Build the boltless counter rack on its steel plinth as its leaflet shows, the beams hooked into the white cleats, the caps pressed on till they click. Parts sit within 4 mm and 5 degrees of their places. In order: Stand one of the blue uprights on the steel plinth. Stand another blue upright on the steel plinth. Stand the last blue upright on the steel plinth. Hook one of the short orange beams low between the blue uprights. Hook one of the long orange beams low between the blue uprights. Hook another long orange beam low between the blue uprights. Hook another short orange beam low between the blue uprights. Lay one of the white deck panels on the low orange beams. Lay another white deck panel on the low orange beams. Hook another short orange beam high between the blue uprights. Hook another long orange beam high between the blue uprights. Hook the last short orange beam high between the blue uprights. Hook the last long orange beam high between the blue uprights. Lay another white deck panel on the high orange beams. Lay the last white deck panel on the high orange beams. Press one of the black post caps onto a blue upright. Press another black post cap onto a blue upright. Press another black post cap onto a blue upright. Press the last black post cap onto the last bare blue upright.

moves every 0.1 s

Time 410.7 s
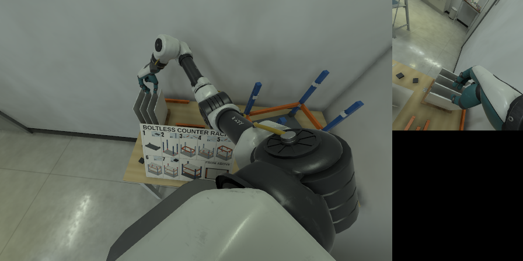C557 R449630391502600492402503520018t515530624i524562626m506564625r490540566l479539560e518597331 E462557

R511515510509499498500t500502500i500499500m500497500r499500500l500499500
R506507505t500507498i499496499m500497499r500500499l500500499
R502503501t499497501i500501500m500501501r500500501l500500501
R500499499501500500500t500498500i500502500m500500501
Rt500497501
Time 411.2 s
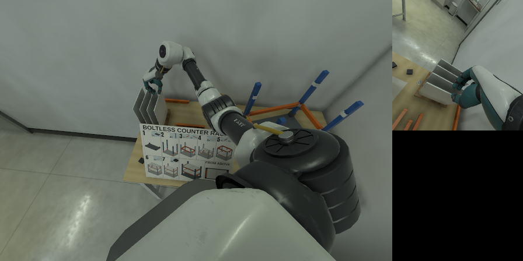C557 R452635394503600500402503519013t515533624i523560625m506562625r490540566l479539560e520598330 E462557

hold
Rl500500499
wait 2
R499507498
R499516498
R499522498
